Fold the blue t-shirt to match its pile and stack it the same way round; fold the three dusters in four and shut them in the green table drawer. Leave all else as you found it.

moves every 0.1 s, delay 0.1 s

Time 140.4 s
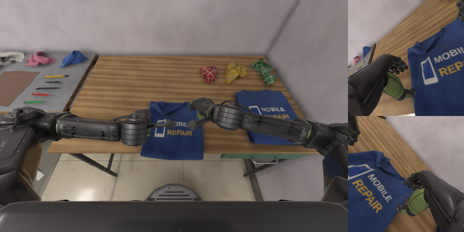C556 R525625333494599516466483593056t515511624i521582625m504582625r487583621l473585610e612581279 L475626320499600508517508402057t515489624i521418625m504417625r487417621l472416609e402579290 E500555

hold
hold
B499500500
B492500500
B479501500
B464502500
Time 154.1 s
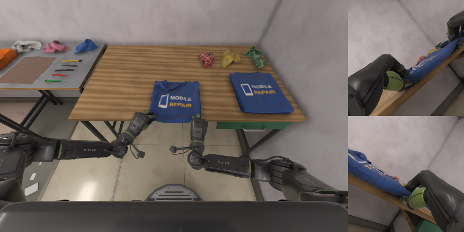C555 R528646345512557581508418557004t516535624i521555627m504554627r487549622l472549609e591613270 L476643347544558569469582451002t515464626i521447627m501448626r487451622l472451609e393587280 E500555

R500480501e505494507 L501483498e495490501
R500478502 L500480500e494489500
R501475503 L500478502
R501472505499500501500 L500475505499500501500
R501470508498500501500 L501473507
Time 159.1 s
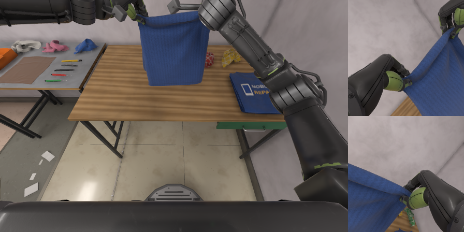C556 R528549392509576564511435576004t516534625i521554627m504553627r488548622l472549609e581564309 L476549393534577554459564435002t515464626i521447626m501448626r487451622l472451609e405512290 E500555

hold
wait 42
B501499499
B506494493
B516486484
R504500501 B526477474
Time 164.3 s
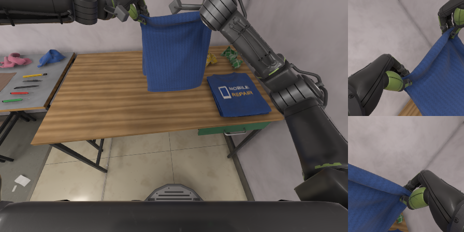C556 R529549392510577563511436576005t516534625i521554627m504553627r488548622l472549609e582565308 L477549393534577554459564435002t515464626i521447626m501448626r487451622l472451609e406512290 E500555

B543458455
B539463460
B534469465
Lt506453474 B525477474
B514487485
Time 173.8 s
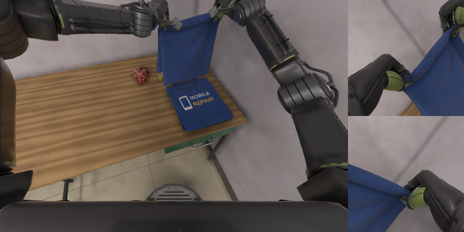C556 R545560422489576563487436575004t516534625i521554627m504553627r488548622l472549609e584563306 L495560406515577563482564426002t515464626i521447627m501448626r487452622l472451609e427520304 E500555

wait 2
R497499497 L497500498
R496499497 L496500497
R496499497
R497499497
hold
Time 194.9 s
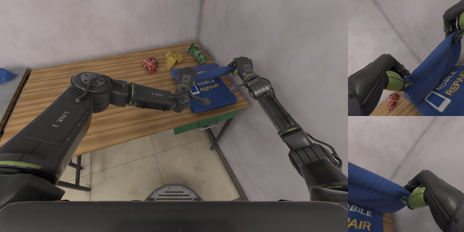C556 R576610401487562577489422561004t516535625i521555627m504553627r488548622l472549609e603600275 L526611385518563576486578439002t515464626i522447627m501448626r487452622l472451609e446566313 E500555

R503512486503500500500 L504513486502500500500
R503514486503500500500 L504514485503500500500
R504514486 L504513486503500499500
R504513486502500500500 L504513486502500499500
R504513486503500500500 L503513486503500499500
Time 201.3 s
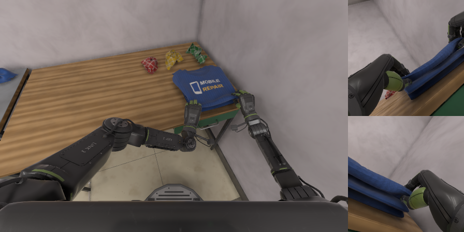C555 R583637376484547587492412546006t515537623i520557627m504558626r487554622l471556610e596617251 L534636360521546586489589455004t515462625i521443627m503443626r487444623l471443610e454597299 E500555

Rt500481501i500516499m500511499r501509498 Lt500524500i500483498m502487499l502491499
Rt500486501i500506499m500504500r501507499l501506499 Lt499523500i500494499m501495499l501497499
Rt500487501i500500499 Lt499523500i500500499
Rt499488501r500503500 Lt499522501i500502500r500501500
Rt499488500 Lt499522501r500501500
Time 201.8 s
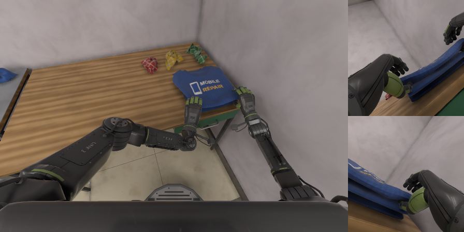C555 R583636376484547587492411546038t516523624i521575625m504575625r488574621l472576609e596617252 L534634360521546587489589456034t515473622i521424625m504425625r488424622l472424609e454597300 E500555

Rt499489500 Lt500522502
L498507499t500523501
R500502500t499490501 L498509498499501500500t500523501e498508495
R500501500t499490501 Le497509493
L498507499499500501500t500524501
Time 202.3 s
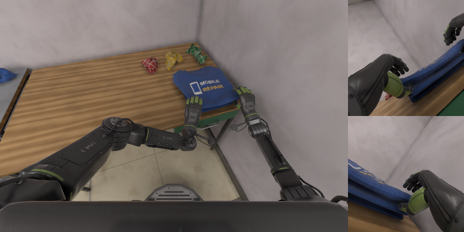C555 R583636376484547587492411546040t516520623i521574625m504575625r488575621l472577609e596617252 L534634360521546586490589455036t515477623i521425625m504425625r488425622l472424609e454598300 E500555

R500500500t498490501 L498506499t500526501
R499500499t498491501 L498505499t500527501
R500500499500500499500 L498505498
R500500498 L498505497t500527500
R500500497t498493501 L498505496
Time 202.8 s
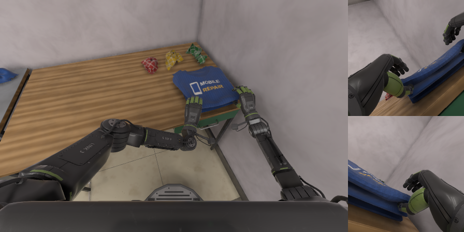C555 R583635376484546587492411546042t516517624i521574625m504575625r488575621l472577609e596617252 L534634360521546586489589455038t515478624i521425625m504425625r488425622l472424609e453598299 E500555

R500500495 L498505494
R500501494t498495500 L498506492
R501501492 L498507491
R501501490t499496500 L498507488
R502500488 L498507485
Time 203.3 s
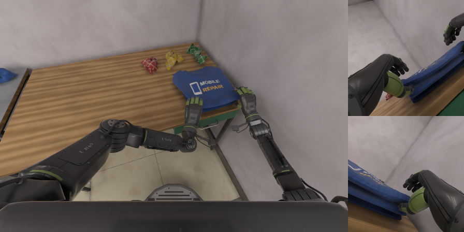C555 R584635374484547587492411546043t514517625i521574625m504575625r488575621l472577609e597617249 L534633358521546586489589455040t515480624i521425625m504425625r488425622l472424609e452599298 E500555

R502500486t500496500 L498507482
R502499483t501499500 L498506481t500524498
R502498482t501504500 L497504481t499519498
R502498481t501505500 L499499480t499490500
R502498479 L499499477t500481501
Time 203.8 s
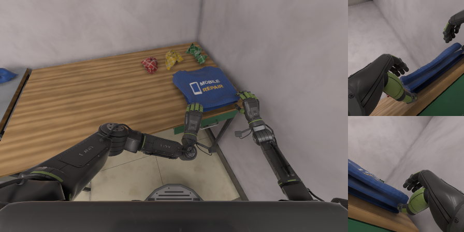C555 R585636366485547587492412546045t514515625i521574625m504575625r488575621l472577609e598617241 L533635349521547586489588454062t515502623i521425625m504425625r488425622l472424609e450602296 E500555

R502498477t501503499 L498499475t500482501
R502499476 L498498475t501490500e499505496
R502499479 L499499478t500495500e501504497
R502499488 L500499486
R500499496
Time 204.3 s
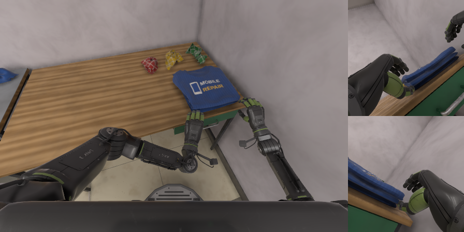C555 R587635355485547587492412546040t515520624i521574625m504575625r488575621l472577609e600617230 L533635337521547586489588455041t515482624i521425625m504425625r488425622l472424609e449604294 E500555

hold
hold
hold
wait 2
L500499500
hold
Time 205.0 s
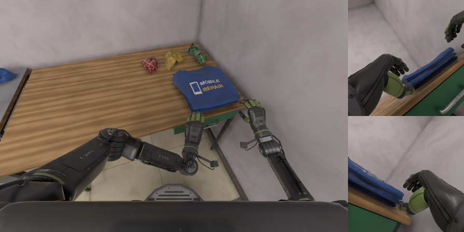C555 R587635354485547587492412546040t515520624i521574625m504575625r488575621l472577609e600616229 L533635336521547586489588455041t515481624i521425625m504425625r488425622l472424609e449605293 E500555

hold
R499498499 L499498499
R499493498499500500500 L498494499498500500500
R498488497497500499500 L497488499496499500500
R496481495495500499500 L495482499495498501500
R494476494493500499500 L492477499493498502500
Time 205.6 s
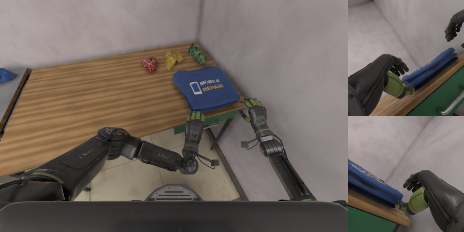C555 R587633353485549586491413548040t515520624i521574625m504575625r488575621l472577609e601615228 L533633336520549585489587452041t515481624i521425625m504425625r488425622l472424609e448604294 E500555

R492472494493499499500 L489475501492497502500e489487510
R491472494492500498500 L487474502491497502500e489487510
R490472494492501498500 L483473502490497502500e486487509
R488472493492501498500 L480473502490497501500e483487508
R487471493492501498500 L475473504490496501500e480485508
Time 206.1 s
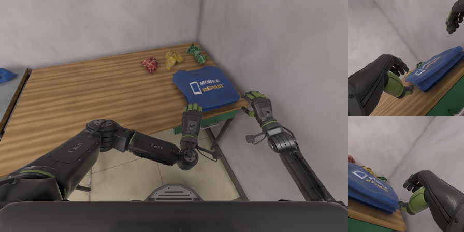C555 R584620350487561578490420560040t515520624i521574625m504575625r488575621l472577609e608610225 L527621336514563576488578438040t515481624i521425625m504425625r488425622l472424609e441598299 E500555

R486471493491501499500 L471473506490496502500
R485470493490502499500 L467473507489496502500
R484470492490502498500 L464472508489496501500
R483470492490502498500 L461472509488496501500e469479503
R483472493490503498500 L459472509488496501500e468476502
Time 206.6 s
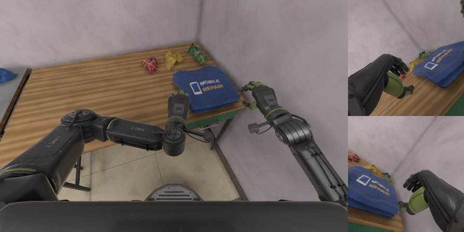C555 R577605347490573567489432573040t515520624i521574625m504575625r488575621l472577609e614604230 L511607339508577563491563423040t515481624i521425625m504425625r488425622l472424609e428590302 E500555

R486477493492503499500 L464477508490496501500e473480500
R489483494494502499500 L473484506493497501500
R494490496 L486491502
R498496498499500500500 L495496500499499500500
hold
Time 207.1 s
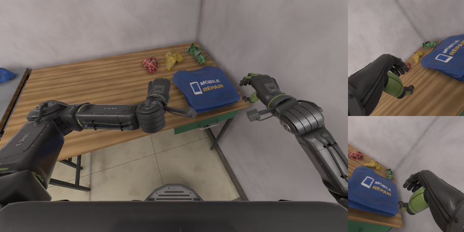C555 R571595344494582558491442581040t515520624i521574625m504575625r488575621l472577609e618601240 L495597343504586550494550414040t515481624i521425625m504425625r488425622l472424609e415581302 E500555

L500499499500500500500
hold
hold
R499499500
hold
R498499500
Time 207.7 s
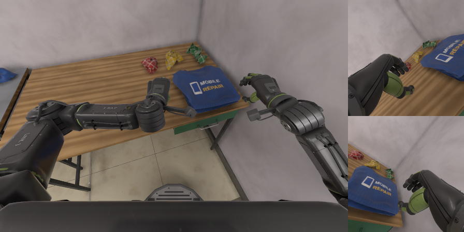C555 R571595344494582557491442581040t515520624i521574625m504575625r488575621l472577609e618601241 L495597343503587550494550414040t515481624i521425625m504425625r488425622l472424609e415581302 E500555

hold
R499499499
hold
B503502503
B511507510
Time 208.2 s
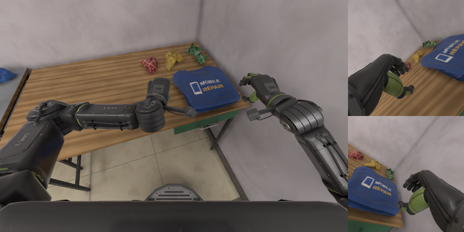C555 R571595344494582557491442581040t515520624i521574625m504575625r488575621l472577609e617601241 L495597343503587550494550414040t515481624i521425625m504425625r488425622l472424609e415581302 E500555

B522515521
B533523532
B541530541
B548534546
B552536548
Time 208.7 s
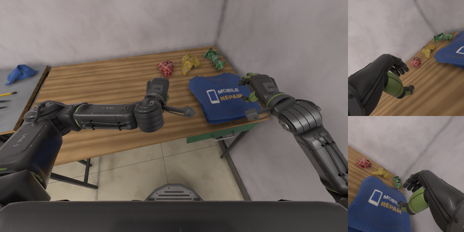C556 R569596344493582557491443582040t515520624i521574625m504575625r488575621l472577609e616602236 L493598342503587550494550413040t515481624i521425625m504425625r488425622l472424609e414581298 E500555

B551537550
B548536550
B541531543
B531523533
B522515523
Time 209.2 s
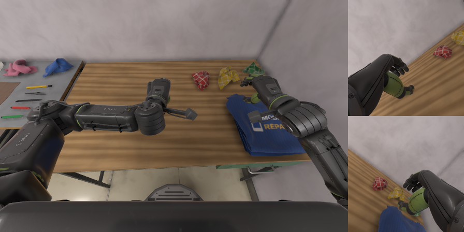C556 R572594342494582558491442581040t515520624i521574625m504575625r488575621l472577609e621601235 L496597341504586550494550414040t515481624i521425625m504425625r488425622l472424609e420581300 E500555

B511507512
hold
R499497497500500500500
R501498496
hold
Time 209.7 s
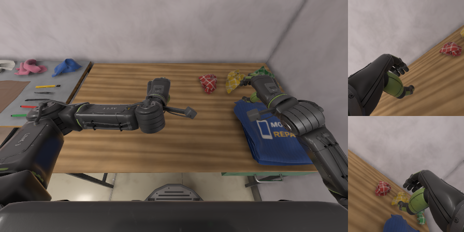C555 R571594344494582557491442581040t515520624i521574625m504575625r488575621l472577609e618601241 L495597342503586550494550414040t515481624i521425625m504425625r488425622l472424609e415581302 E500555

hold
hold
hold
hold
hold
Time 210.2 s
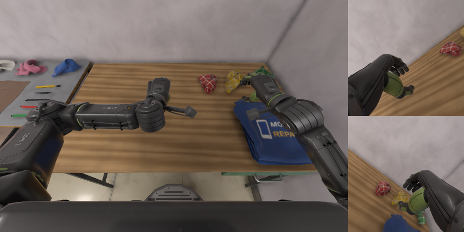C555 R571595344494582557491443582040t515520624i521574625m504575625r488575621l472577609e618601241 L495597343503587550494550414040t515481624i521425625m504425625r488425622l472424609e415581301 E500555

hold
E490499
E465496
E435493
E414490
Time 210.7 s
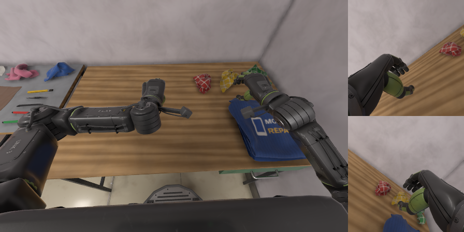C555 R562595349489582556485443581040t515520624i521574625m504575625r488575621l472577609e616601250 L487597342500587550501550413040t515481624i521425625m504425625r488425622l472424609e410581295 E496554

L499499499 E414490
E436492
hold
hold
hold
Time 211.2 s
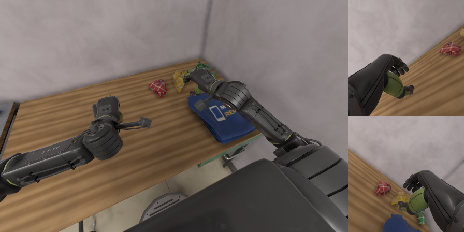C553 R517596362471582549458443570040t515520624i521574625m504575625r488575621l472577609e603602287 L449598329482587547531550419040t515481624i521425625m504425625r488425622l472424609e394582259 E475552

hold
hold
hold
L503504501499503500500t500498500i500501500m500502500r500502500l500503500
L507510505499508499500t500495500i500504500m500505500r500505500l500506500
L511516509498512499500r500505500
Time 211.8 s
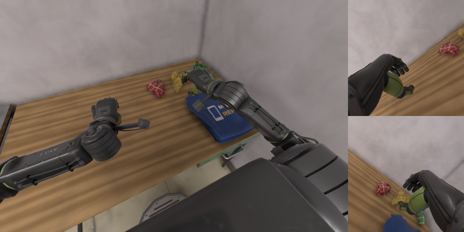C553 R516596362470582549457443570040t515520624i521574625m504575625r488575621l472577609e602602288 L449600329483587546529549418039t515480624i521426625m504426625r488427622l472425609e393582257 E475552

L514519512497515499500t500496500i500504500m500505500r500505500l500506500
L516521513497517499500t500496500i500503500m500504500r500505500l500505500
L517521514497517500500t500496500i500503500m500504500r500505500l500505500
L519520514498517500500t500496500i500503500m500505500r500505500l501505500e500498502
L520519514498517499500t500495500i500503500m500504500r500505500l501505500
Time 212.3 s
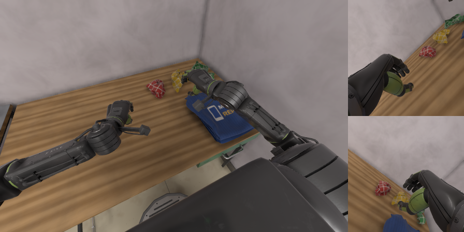C553 R516596362470582549457443570040t515520624i521574625m504575625r488575621l472577609e602602288 L458611337497590544505544411025t515473624i521432625m504434625r488435622l472434609e392583255 E475552

L520519513498517499500t500495500i500503500m500505500r500505500l500505500
L520518513499517500500t500495500i500503500m500505500r500505500l500505500
L520517514500517500500t500495500i500498500m500505500r500505500l500505500
L521516514500517500500t500495500m500505500r500505500l500505500
L522516514500517500500t500495500m500505500r500505500l500505500e510494514
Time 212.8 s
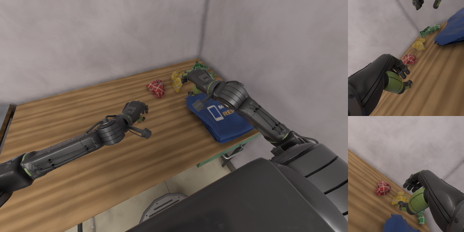C553 R516596362470582549457443570040t515520624i521574625m504575625r488575621l472577609e602602288 L470621345511591541476542412013t515466625i521434625m504442625r488443622l472442609e395583258 E475552

L523515514500516499500t500495500m500505500r500505500l500504500e512492517
L523515514500516499500t500495500i500499501m500505500r500504500e514491519
L524515514500517500500t500495500m500504500e517489521
L525513514501517500500t500494498i500503499m500502499r500497500l500496500e521485524
L525513514501516499500t501482493i500511497m501505498r500498500l500497500e526481527
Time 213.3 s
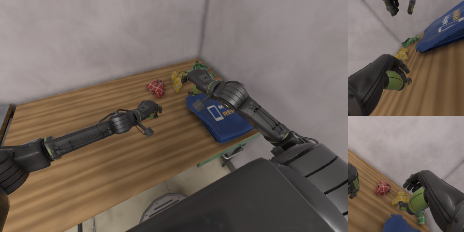C553 R516596362470582549457443570040t515520624i521574625m504575625r488575621l472577609e602602288 L484630353523591535451542424003t515458625i521432626m504449625r488449622l472447609e402578268 E475552

L526513514500516499500t500499500i500505500m500501500r500501500l500501500
L525511514500515500500
L520508512500512500500i500501501
L515505508500509500500i500504500
L508501503500505500500t499502501i500505500
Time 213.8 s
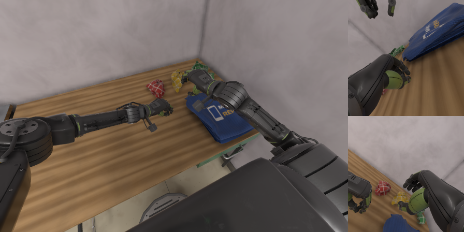C553 R516596362470582549457443570040t515520624i521574625m504575625r488575621l472577609e602602288 L496637360531591528433542439000t516455624i521438625m504450625r488449622l472447609e419567282 E475552

L502499500i500505500
Li500505500
Lt499501500i500505500
L500499499t499508500i500499500m500492500r500492500l500493500
R500495498497501498500 L501498501501500499500t499519499i500486499m500481500r500481500l500482500
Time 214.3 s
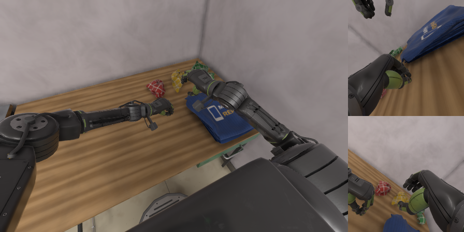C553 R516596362470582549457443570040t515520624i521574625m504575625r488575621l472577609e602602288 L498637360532591527431542441000t516457625i521445626m504450625r488449622l472447609e423566284 E475552

R501490496494501496500 L502496503503500497500t499530500i500478500m500470501r500475501l500473501
R502484494490502494500 L502494506504500495500t500536500i500470501m500469501r500465500l500467498
R503481493487503493500 L502492508505500495500t501533500i500466500m500468501r500467501l500472495
R504480493486503492500 L504492509505500494500t501523499i500474499m500475500r500477500l501480493
R504480493486503492500 L504492510506500494500t500515497m500483498r500487498l500488494e505519497
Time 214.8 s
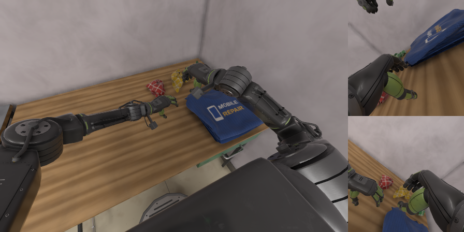C553 R517590359479591535455459580040t515520624i521574625m504575625r488575621l472577609e601595298 L499635364538587532434550444082t515502625i521405627m504405627r487403623l472405607e423570283 E475552

R504480493486503492500 L504492510506500494500i500494498m500492498r500493498l500493497e506520496
R504480493486503492500 L504492509505500494500r500495499e507519496
R504480492486503492500 L504492509505500494500t500501500
R504481492486503493500e483477525 L504493509505500494500
R503483494488503494500e489477519 L503493507505500495500
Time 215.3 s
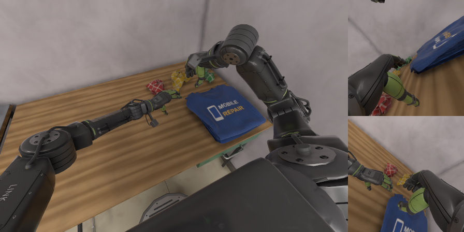C553 R520580355495599511455488589040t515520624i521574625m504575625r488575621l472577609e593583315 L502631370548578540440562449096t515513623i521395624m504393625r487393622l472396602e426579281 E475552

R502487496492502496500e493482512 L502495504504500496500e509511498
R501493497496501498500 L501497502e506507497
Le504504499
hold
hold
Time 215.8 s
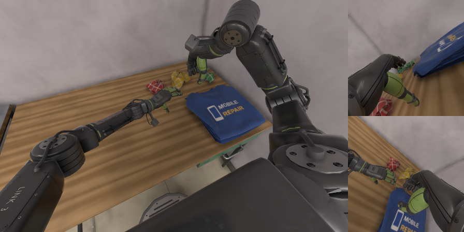C553 R521576353500600500457500590040t515520624i521574625m504575625r488575621l472577609e589576321 L503629373551574543443567452096t515512623i521395624m504393625r487393622l472396602e429583280 E475552

L499498498
L498498497 B500499500
L497498496 B501497500
L496499495 B502495500
L495499494 B503493500
L494499492 B504491500
